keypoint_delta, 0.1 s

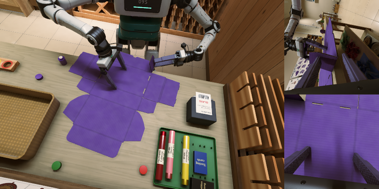R -72 687 479, 33 94 -12, -34 0 -94, 127. L 139 687 592, -97 17 -17, 11 94 32, 62. Base. Camera 1555, 7 88 47, 100 -8 0

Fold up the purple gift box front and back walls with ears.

R501508502499500506496500497 L475497501501505502500496499
